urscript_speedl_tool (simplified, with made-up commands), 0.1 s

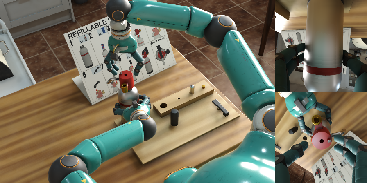R -88 804 901, 0 100 0, -97 0 26, 53, tips 0 -35 145, 12 34 146, -12 35 147. L -83 956 899, -22 44 87, -97 1 -26, 64, tips 0 45 145, 12 -36 146, -12 -36 147. Base. Camera 1916, -4 71 71, 100 6 0

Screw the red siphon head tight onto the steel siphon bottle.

right: speedl(in_tool([0.003, -0.001, 0.029, 0.00, 0.00, 0.00]), a=5)
right: rq_move(148)
right: set_thumb([0.000, 0.000, 0.000])
right: set_index([0.000, 0.000, 0.000])
right: set_middle([0.000, 0.000, 0.000])
left: speedl(in_tool([0.000, 0.000, 0.000, 0.00, 0.00, 0.00]), a=5)
left: rq_move(156)
left: set_thumb([0.000, 0.000, 0.000])
left: set_index([0.000, 0.000, 0.000])
left: set_middle([0.000, 0.000, 0.000])
set_base([0.000, 0.000, 0.00])
